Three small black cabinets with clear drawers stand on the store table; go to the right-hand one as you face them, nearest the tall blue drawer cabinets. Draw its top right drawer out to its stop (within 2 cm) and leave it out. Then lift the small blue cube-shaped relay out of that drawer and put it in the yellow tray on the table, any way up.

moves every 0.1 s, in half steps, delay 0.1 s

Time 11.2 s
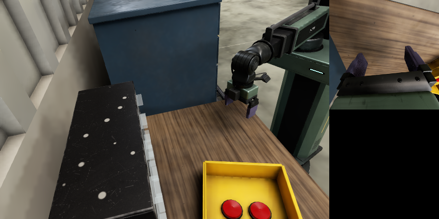C537 R556634416500600500553500415094e575585433

hold
R500496500
R500484500e500484500
R500470500e500470500
R500456500e500462500
R500446500e500456500
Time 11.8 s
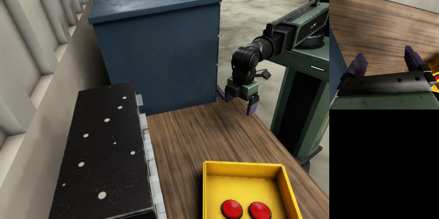C537 R556630416500600500553500415094e575582433

R500444500e500456500
R500444500e500456500
R500444500e500458500
R500446500e500458500
R500444500e500458500
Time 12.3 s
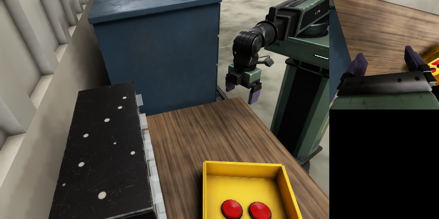C537 R556617416500600500553500415094e575570433

R500444500e500458500
R500448500e500458500
R500458500e500458500
R500474500e500474500
hold
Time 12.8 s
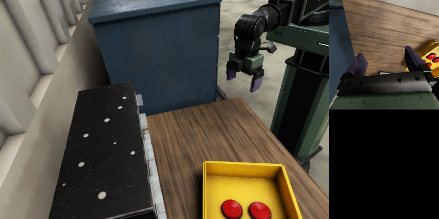C537 R556605416500600500553500415094e575557433

hold
R500502500
hold
R500500500500500500482
R485500492499502504500
R461500483495506511500
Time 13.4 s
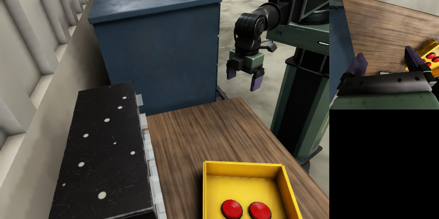C537 R556605416499600500553500415094e575556433

R435500470493508519500
R412496461491512525500
R401492455490514530500
R397488453488514530500
R399486455488514530500
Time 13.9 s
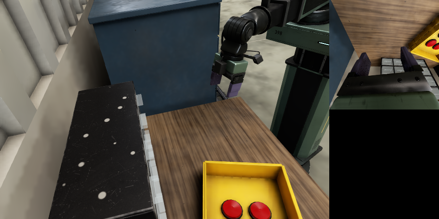C537 R535604406479597493543503410076e566556427

R399482455488514532500
R399478455488514532500
R399476457488514532500
R399474457488514532500
R401470457488514530500
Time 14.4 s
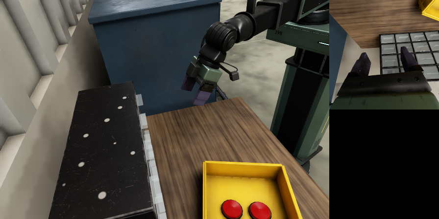C537 R507599394452587488530503405076e551556417

R412470459490512528500
R425474468491510523500
R444480477494506519500
R464486485496504515500
R481490491
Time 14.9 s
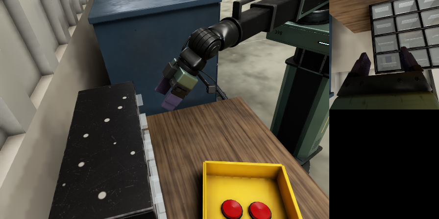C537 R486592384433573487520501402076e538556407

R491494495499502504500
hold
hold
R498500498
R485500496
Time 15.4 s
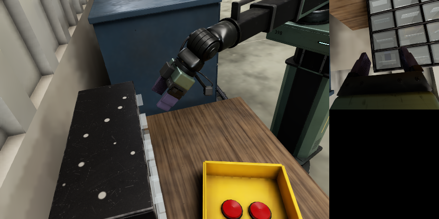C537 R485591384432572487519500402076e538556406

R473498494498500502500
R463498493499500504500
R461498493
R465498493500500502500
R473496496
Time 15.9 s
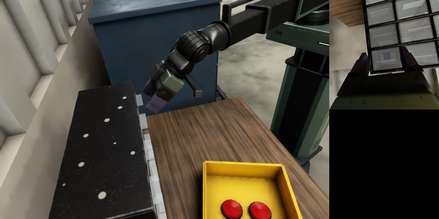C537 R477591382430570486519500402076e531557404

R484496498
R492498499
R496500499
R498500500500500500470
hold
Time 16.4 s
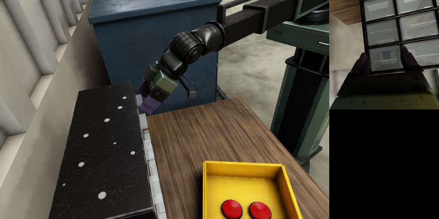C537 R473591381430570486519500402076e527556403

hold
hold
hold
hold
R502500500
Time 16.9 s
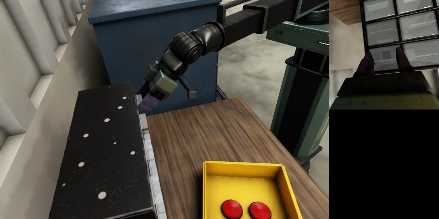C537 R473591381430570486519500402056e527556403

R512500502
R525500505
R542500509
R556500511
R566500513
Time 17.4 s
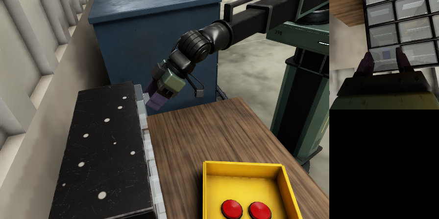C537 R482591383430570486519500402056e535556405

R570500513
R566500513
R562500512
R552500511
R540500509
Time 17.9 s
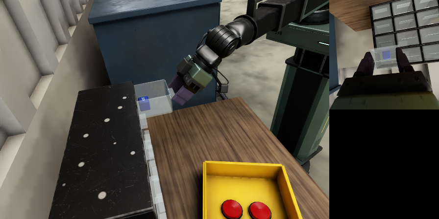C537 R498591386430570487519500402056e549556409

R527500506
R519500506
R513500504
R508500503500500500515
hold
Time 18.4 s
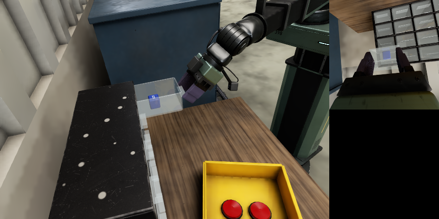C537 R504591387430570487519500402056e556556411

hold
hold
hold
hold
hold
R500496500
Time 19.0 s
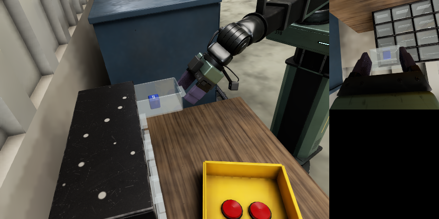C537 R504590387430570487519500402071e557556411

R500486500e500488500
R500472500e500472500
R500458500e502462502
R500446500e504456501
R500444500e504456501
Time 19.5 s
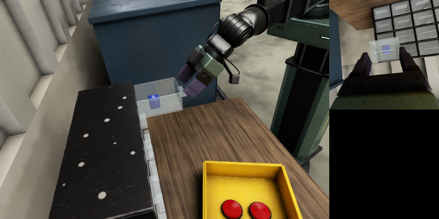C537 R504583387430570487519500402071e557551411

R500444500500500498500e504458501
R500448500e502458502
R500450500e500458500
R500448500e500458500
R500450500e500458500
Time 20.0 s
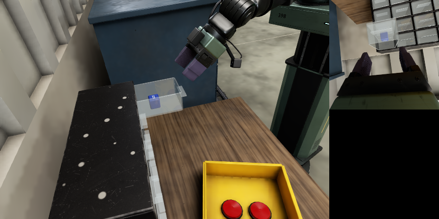C537 R504570387429569486519500402071e557538411

R500456500e498458500
R500470500e496464499
hold
hold
R498504498500500498473
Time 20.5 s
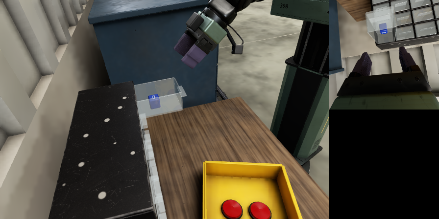C537 R504563387430570486519500402071e557528411

R488512498503500490500
R475524495505500479500
R461536493506500467500
R453542492506500457500
R448540491508500453500
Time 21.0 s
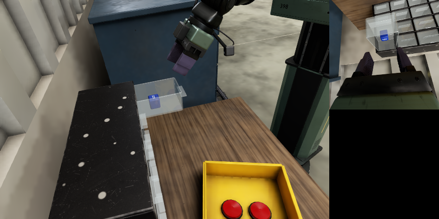C537 R496570386448585490519500402045e541529407

R450534491510500454500
R452528490510500454500
R453522492508500455500
R457514494507500461500
R465508495506500469500
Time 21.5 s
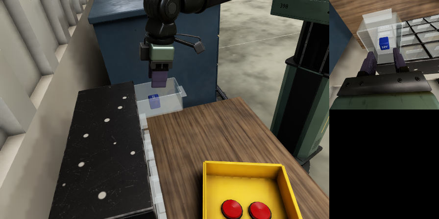C537 R484577383484599497519500402044e515528400

R477504495503500477500
R485502496502500486500
R492500499
R498500500502500498500
hold
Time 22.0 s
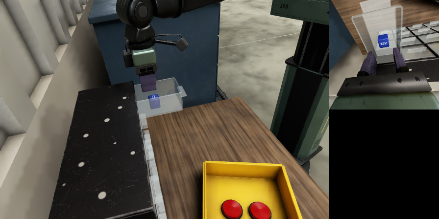C537 R479577382499600500519500402044e501529396

hold
R506500501
R514500502
R514500502
R508500501
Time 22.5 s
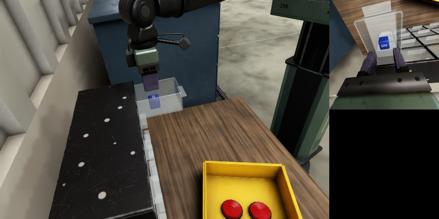C537 R482577383500600500519500402044e503529397

hold
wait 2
R500504500
R500518500e498518500
R500534500e498534500
R500548500e498542500
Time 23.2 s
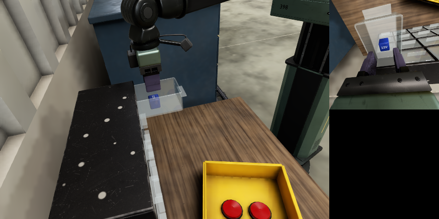C537 R482579383500600500519500402044e503530397

R500554500e498544500
R500552500e498544500
R500546500e498542500
R500530500e498530500
hold
